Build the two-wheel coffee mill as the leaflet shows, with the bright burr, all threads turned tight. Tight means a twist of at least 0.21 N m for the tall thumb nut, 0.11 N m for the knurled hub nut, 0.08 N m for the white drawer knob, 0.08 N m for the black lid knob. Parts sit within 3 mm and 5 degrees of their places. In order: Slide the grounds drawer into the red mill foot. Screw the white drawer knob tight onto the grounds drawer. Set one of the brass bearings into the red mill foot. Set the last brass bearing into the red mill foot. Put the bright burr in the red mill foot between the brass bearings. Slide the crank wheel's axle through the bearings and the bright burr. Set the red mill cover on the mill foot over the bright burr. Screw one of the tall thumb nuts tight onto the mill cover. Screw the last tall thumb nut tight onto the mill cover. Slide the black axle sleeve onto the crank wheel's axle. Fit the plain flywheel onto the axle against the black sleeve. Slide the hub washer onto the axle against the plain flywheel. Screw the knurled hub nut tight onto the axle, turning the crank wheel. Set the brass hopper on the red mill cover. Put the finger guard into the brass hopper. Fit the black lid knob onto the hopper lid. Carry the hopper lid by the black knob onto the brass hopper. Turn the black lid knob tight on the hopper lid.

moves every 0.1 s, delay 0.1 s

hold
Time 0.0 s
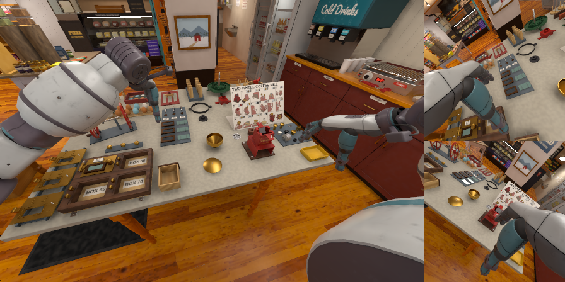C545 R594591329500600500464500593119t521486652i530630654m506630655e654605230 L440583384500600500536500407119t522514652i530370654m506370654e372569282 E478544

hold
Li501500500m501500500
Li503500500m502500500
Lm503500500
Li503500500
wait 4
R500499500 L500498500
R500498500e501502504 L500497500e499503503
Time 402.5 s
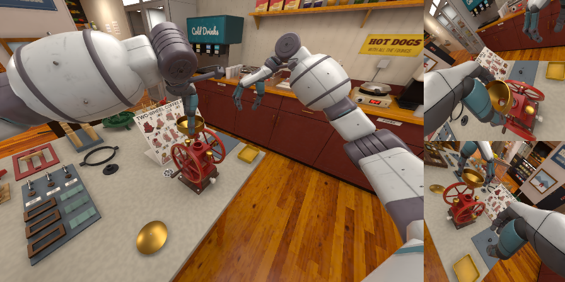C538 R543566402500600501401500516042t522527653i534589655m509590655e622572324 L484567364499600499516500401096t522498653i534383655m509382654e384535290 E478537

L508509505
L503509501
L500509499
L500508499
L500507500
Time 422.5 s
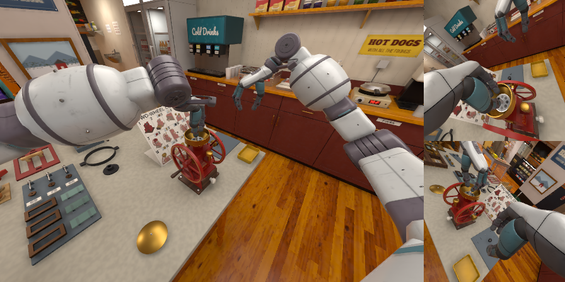C538 R543567402500600501401500516042t522527653i534589655m509590655e622573324 L487575364499600510482509402014t522459654i534425655m509425655e378544285 E478537

hold
hold
hold
R496507504i500499500m500499500 L499491500
R491517508t500501500 L496482499e498487498
R482533516 L482480493e487488488
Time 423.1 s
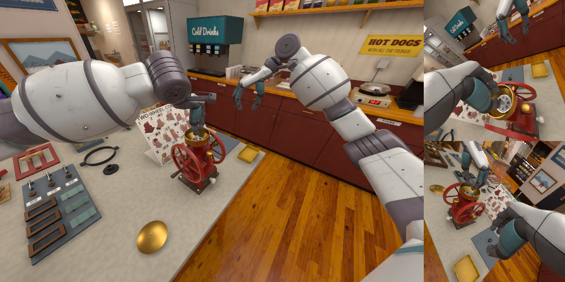C538 R542567402500600501401500516042t522527653i534589655m509589655e622573324 L486573364498600510482509402014t522459654i534425655m509425655e378543286 E478537

R475544522500501500500 L464487486499500500500e472494474
R469554526 L447494479e461501461
R467556527 L438497476498500499500e457503453
R467557528 L436500474e457507448
R468557528501501500500 L438500475e461505446
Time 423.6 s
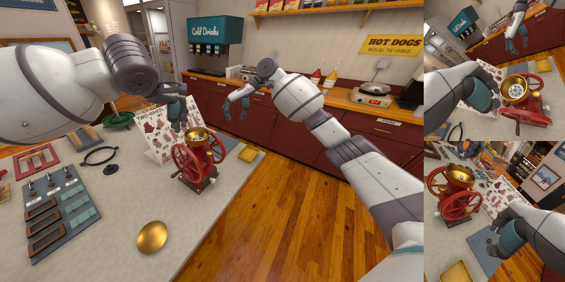C538 R529591414500600500401500516040t522528653i534588655m509589655e609584329 L465567356499600508482508402014t522459654i534425655m509425655e360541267 E478537

R468558529 L439500475498500500500e464504444
R469557528 L438500475e467504442
R471553525 L437501475498500500500e470504440
R475546522501501500500 L437500474498500500500e474503440
R482531516 L437499474e479501441
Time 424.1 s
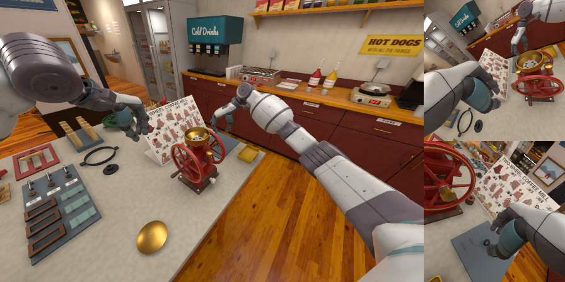C538 R514619428500600499401500517040t522528653i534588655m509589655e592591333 L434567344499600506482506402014t522459654i534425655m509425655e343543237 E478537

R489521510 L438500474498500500500e482502441
R495508505 L438499475e486502443
L438499475498500500500e489501445
L437501475e492501446
L437499475498500500500e494499447
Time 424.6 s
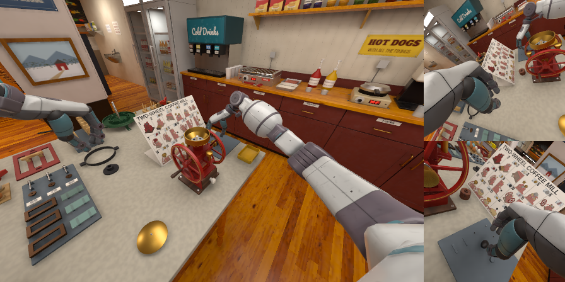C538 R510626432500600500402499518040t522528653i534588655m509589655e588593335 L405567333499600504481504402014t522459654i534425655m509425655e336544214 E478537

L437500475e497499451
L438501474498500500500e499498454
L438500475
L439500476498500500500
L445501478
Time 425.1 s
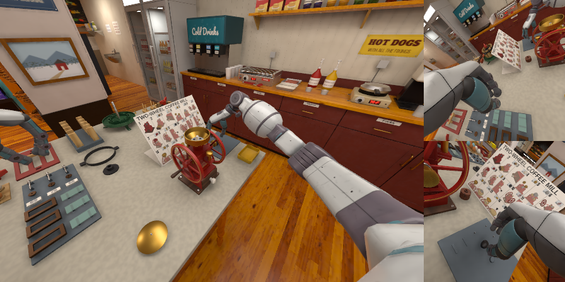C538 R510626432499600501402499518040t522528653i534588655m509589655e588593334 L374567321500600502481502402014t522459654i534425655m509425655e334543190 E478537

L454500481
L468500487
L480499492
L491499497499500501500
hold
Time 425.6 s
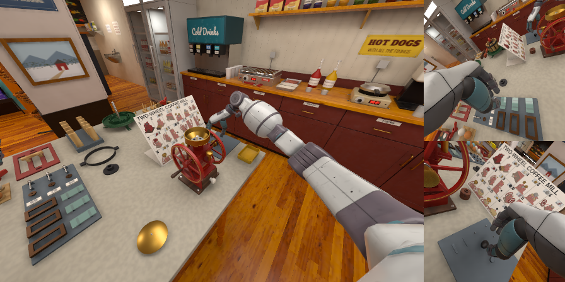C538 R510626432500600501402499518040t522528653i534588655m509589655e588593335 L353567313500600500481500402014t522459654i534425655m509425655e335543179 E478537

hold
hold
R500500500
R500503500
R500508500
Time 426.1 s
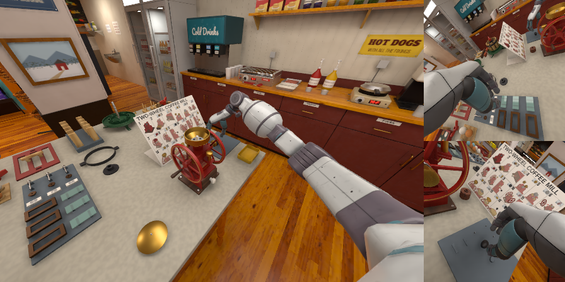C538 R510626432500600501402499518040t522528653i534588655m509589655e588593334 L352567313499600500481500402014t522459654i534425655m509425655e335543179 E478537

R501517499500500499500
R501524499
R500527499
R500525499
R500520499t500503500i500496500m500496500
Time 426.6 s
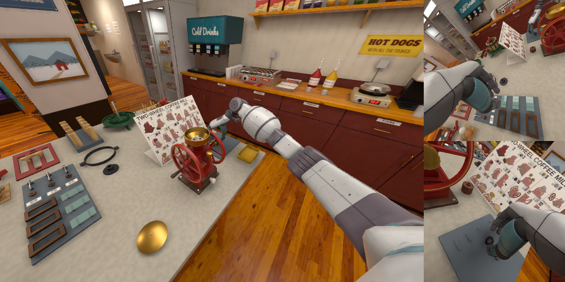C538 R510636432500600500402500518040t522528653i534588655m509589655e588596333 L352567313499600500481499402014t522459654i534425655m509425655e335543179 E478537

R500514500t500505500i500494500m500494500
R500507501m500494500
Rt500504500i500494500m500494500
R500501500t500504500i500494500m500494500
Rt499504500i500494500m500494500
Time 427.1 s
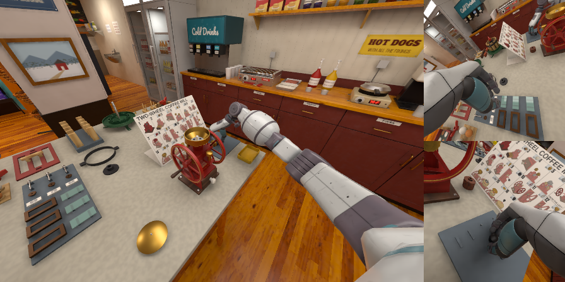C538 R510641432500600500402500518026t522533653i534580655m509580655e587598332 L352567313499600500481499402014t522459654i534425655m509425655e335543179 E478537

Rt499504500i500494500m500494500
Rt500504500i500494500m500494500
Rt500499500i500496500m500494500
Rt501506498i499497498m499497498
Rt502518495i498493497m499493496
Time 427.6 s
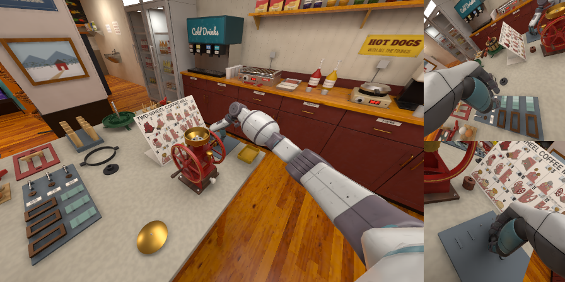C538 R510641432500600501402500518019t521535653i534574655m509574655e587598332 L352567313499600500481499402014t522459654i534425655m509425655e335543179 E478537

Rt503529490i498488495m499489493
Rt503530490i498487495m499488494
Ri498486495m499487494
hold
R500499500
R500493500i497486495
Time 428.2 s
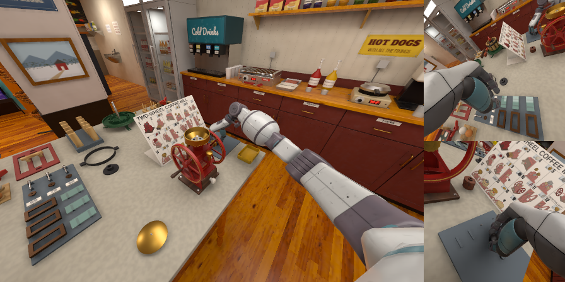C538 R510641432500600500402500518015t521538653i534574654m509574654e587598332 L352567313499600500481499402014t522459654i534425655m509425655e335543179 E478537

R500484499
R498470497
R496459492500499500500
R491448481500498500500e512485503
R486444471500498500500e515486502
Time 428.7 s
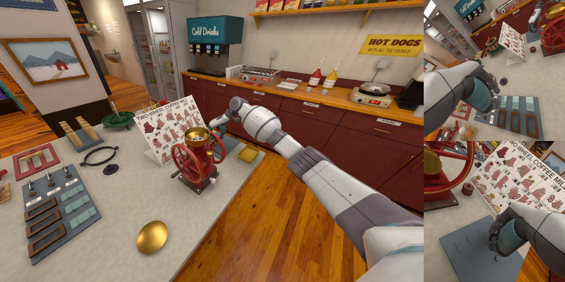C538 R509628430500600501401500517015t521538653i534574654m509574654e590594333 L352567313499600500481499402014t522459654i534425655m509425655e335543179 E478537

R484441465500497500500
R483441464499497500500
R484440465499497500500
R483440465499497500500
R483440465499497500500
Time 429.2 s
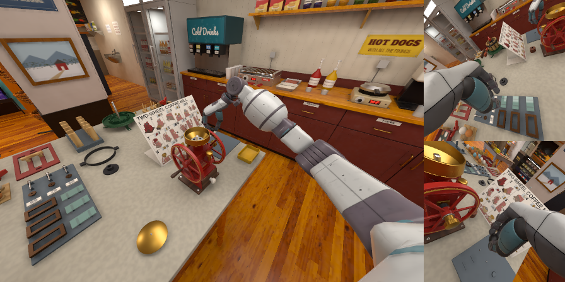C538 R501599413501600502401501513015t521538653i534574654m509574654e594587335 L352567313499600500481499402014t522459654i534425655m509425655e335543179 E478537

R482441464499497500500
R482444463499497500500
R481448461499496500500e492481509
R479457457
R476467452499497501500
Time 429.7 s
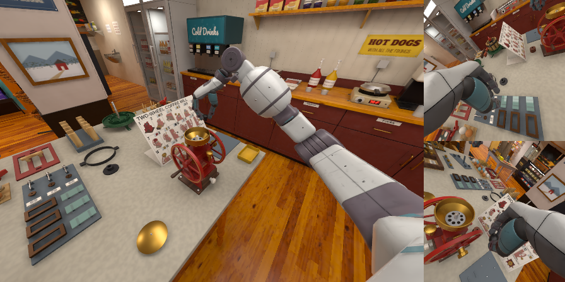C538 R492572395501600502400501507015t521538653i534574654m509574654e591578339 L352567313499600500481499402014t522459654i534425655m509425655e335543179 E478537

R473482445499497501500
R472490441499496500500
R471497437499496500500 L500500500
R469499436
R469502436499497501500t502527490
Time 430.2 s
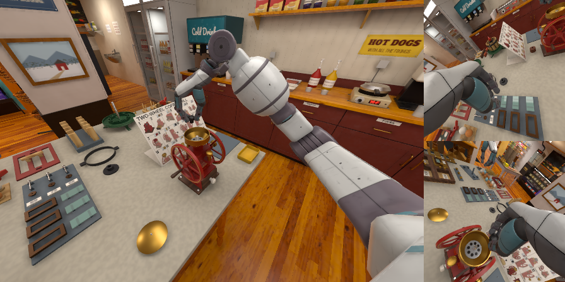C538 R478564366501600502400501502015t521538653i534574654m509574654e586581340 L352567313499600500481499402014t522459654i534425655m509425655e335544179 E478537

R470505438499497500500
R472514442499496500500
R474523447499497500500
R477536453499497501500
R480545457499497501500
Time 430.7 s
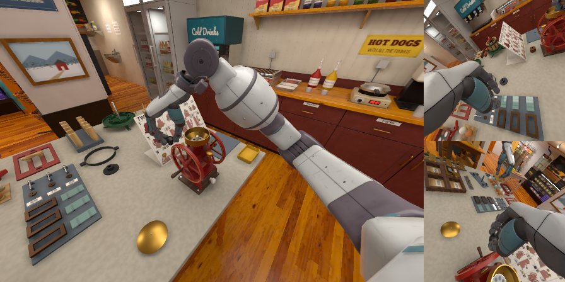C538 R463571338501600502400501497015t521539653i534574654m509574654e577588340 L352567313499600500481499402014t522459654i534425655m509425655e335543179 E478537

R482553460499497501500
R482555462499497501500
R482558462499496500500
R482558462
R482558463500497500500
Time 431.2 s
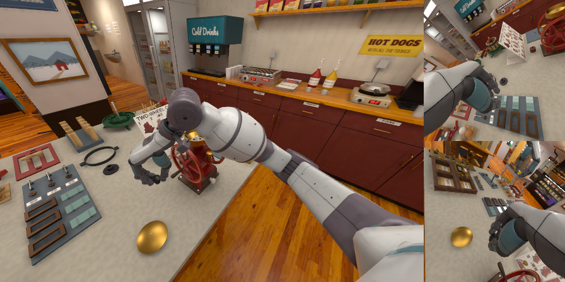C538 R453598319501600501400501492015t521539652i534574654m509574654e574605332 L352567313499600500481499402014t522459654i534425655m509425655e335543179 E478537

R482557463500497501500
R483556464500497501500
R485555467500497501500
R490547478
R495536490
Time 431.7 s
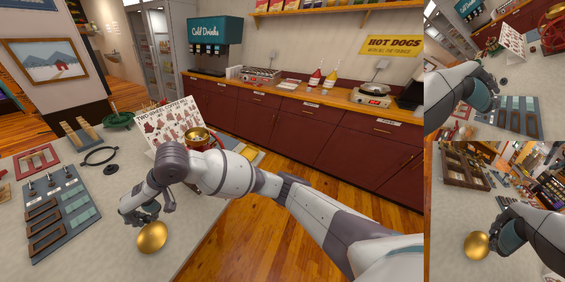C538 R445624303501600501401501487015t521539652i534574654m509574654e571618323 L352567313499600500481499402014t522459654i534425655m509425655e335543179 E478537

R499520499
hold
hold
hold
hold
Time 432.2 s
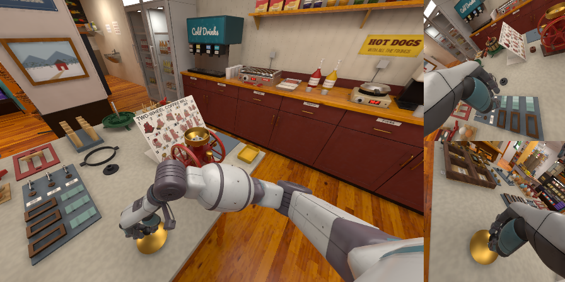C538 R444634300500600501401500487015t521539652i534574654m509574654e573623318 L352567313499600500481499402014t522459654i534425655m509425655e335543179 E478537

R501500500
R502501501
R503502501
R503502502500500499500
R503502501
R501503501
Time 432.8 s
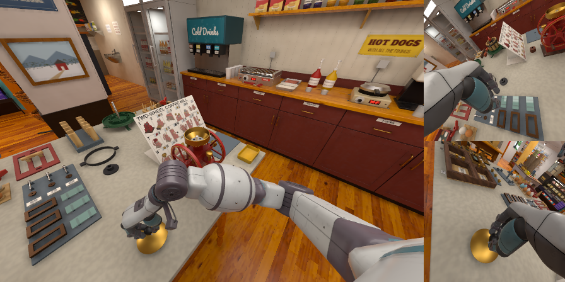C538 R445635301501600501401501487015t521539652i534574654m509574654e574623318 L352567313499600500481499402014t522459654i534425655m509425655e335543179 E478537

R500505500
R500506500
R500506500
R500505500
R500505500
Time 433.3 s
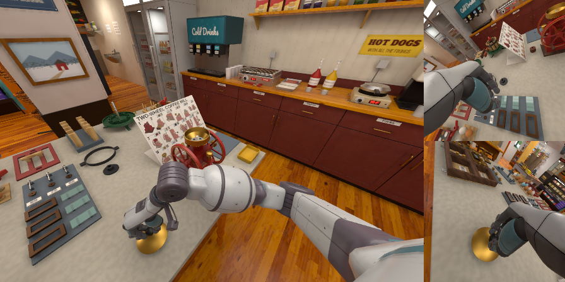C538 R445637301501600501401501487015t521539652i534574654m509574654e575624317 L352567313499600500481499402014t522459654i534425655m509425655e335543179 E478537

R500505500
R500505500
hold
hold
hold
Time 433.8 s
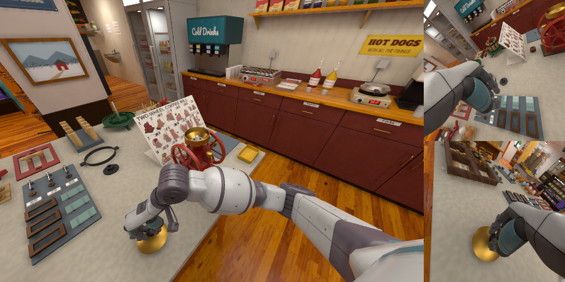C538 R445639301501600501401501487015t521538652i534574654m509574654e576624317 L352567313499600500481499402014t522459654i534425655m509425655e335543179 E478537

R500501500500516500500
R500501500500533500500
R500501499500543499500
R500501500500543499500
R500501500500543499500
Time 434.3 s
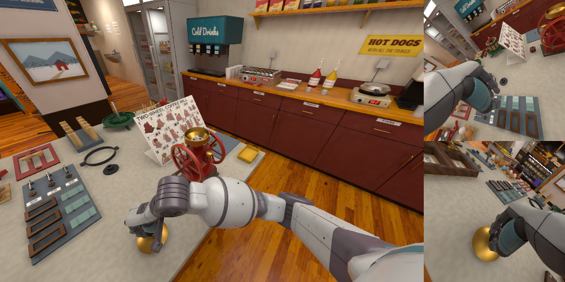C538 R445639301501600500404501529015t520538652i534574654m509574654e574630311 L352567313499600500481499402014t522459654i534425655m509425655e335544179 E478537

R500501500500544499500e468525475
R499501500501544499500
R499501500501541499500
R500501500501527499500
hold
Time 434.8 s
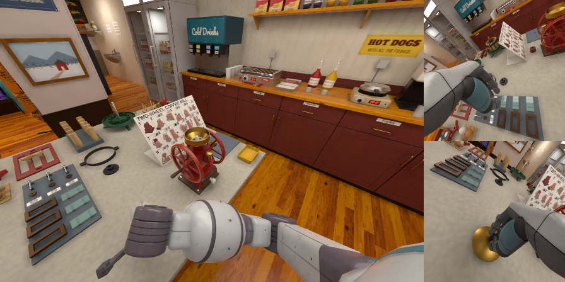C538 R445639301500600499449501586015t520538652i534574654m509574654e556644297 L352568313499600500481499402014t522459654i534425655m509425655e335544179 E478537

R500501500
R500501500500500499500
hold
Rt501514496i499492497m500494497
Rt499500500i500499500m500499500
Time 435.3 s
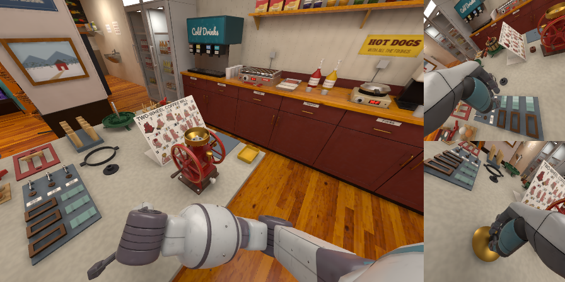C538 R445639301501600500451501587015t520538652i534574654m509574654e555644296 L352567313499600500481499402014t522459654i534425655m509425655e335543179 E478537

Rt500499500i500501500m500501500
hold
Rt500500499i500501500m500501500
Ri500501500m500501500
Rt500496500i500505500m500505500
Rt501495501i499508500m500508500
Rt501496501
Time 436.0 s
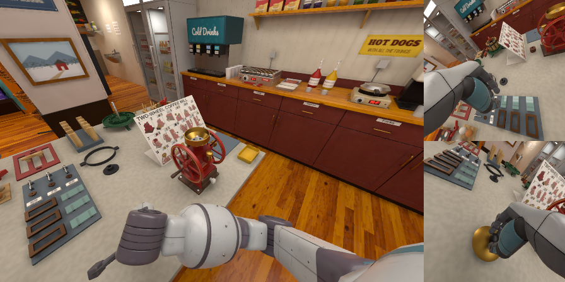C538 R445639301502600500451501587026t520533653i534580655m509580654e555644296 L352568313499600500481499402014t522459654i534425655m509425655e335543179 E478537

R500500500500497500500t501500501i500503500m500503500
R500500500500478500500e523489517
R500500500500457500500t501503500i500498500m500498500
R501499501500445501500t500506500i500495500m500495500
R501499500499442502500t500506500
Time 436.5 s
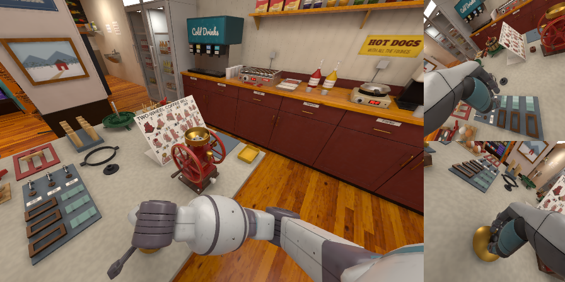C538 R445639301503600501416502555026t521535653i533581655m509581654e567636305 L352567313499600500481500402014t522459654i534425655m509425655e335543179 E478537

R501500499499441502500t500505500i500495500m500495500
R500499500499449502500t500499500i500495500m500495500
R499499501498485501500i500495500m501500500
R499500501498525501500i500495500
R500501499498550500500t500507498i500498499m500498499
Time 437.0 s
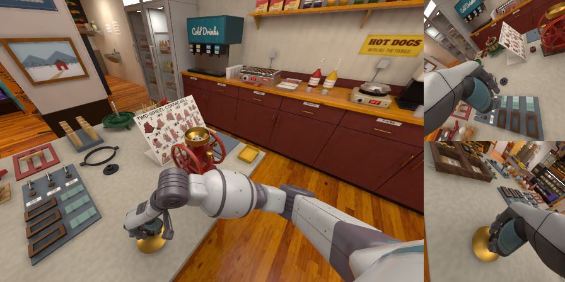C538 R445639301502600502400502504020t521535654i534575655m509577655e576625315 L352567313499600500481499402014t522459654i534425655m509425655e335543179 E478537

R500500499499557500500t502518495i499494497m499492497
R500500500500559500500t503527492i498489496m499486495e456534466
R499500500501557499500t503529490i497487495m499485494
R499499500501539499500
R499499499501518499500
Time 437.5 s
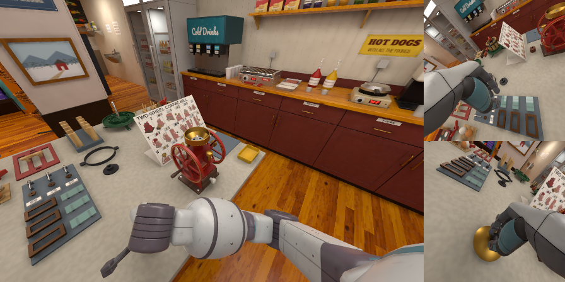C538 R445639301501600498448502585015t522539653i533573654m509576654e557643298 L352567313499600500481499402014t522459654i534425655m509425655e335543179 E478537

hold
Rt502522493i499490497m500488495
Rt501519494i499492497m500489496
R500500500
R500496500
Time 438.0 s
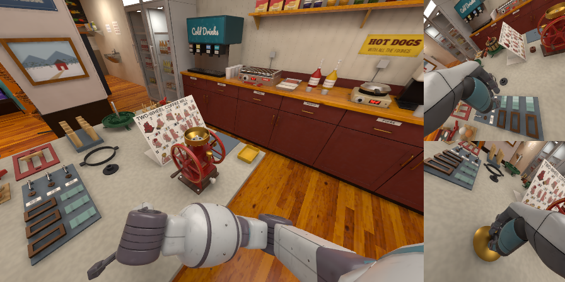C538 R445639301501600499451501587015t522539653i534573654m509577655e555643297 L352567313499600500481499402014t522459654i534425655m509425655e335543179 E478537

R500488500
R501476503500497500500t501520494i498491497m499488495
R504464507500490500500e495485521
R509455515500481500500t501523492i498489496m499486494e505477530
R513451522500471500500t502526491i498488496m499485493e517470536
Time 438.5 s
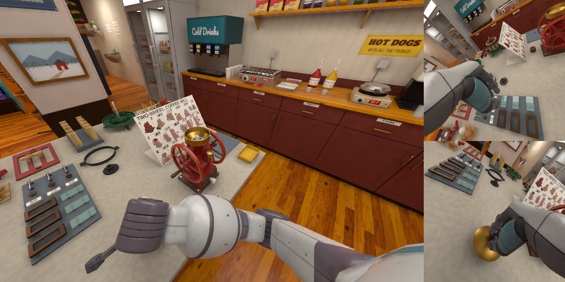C538 R447627303502600500440501580015t522539653i534573654m509577655e554638304 L352567313499600500481500402014t522459654i534425655m509425655e335543179 E478537

R516449527499465500500t502527490e525467538
R517449529499462500500
R517449529499461500500m499485493
R517450529499461500500
R517449529499462500500
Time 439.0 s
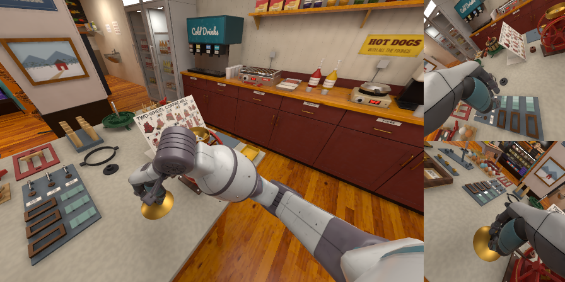C538 R455603316503600500404503529015t522540653i534573654m508577655e565621322 L352567313499600500481500402014t522459654i534425655m509425655e335543179 E478537

R517449529499462501500e512456532
R517449529499461501500e512449533
R517449529499461500500e510444533
R516449529499461500500e505441531
R516450529499462499500e504436530
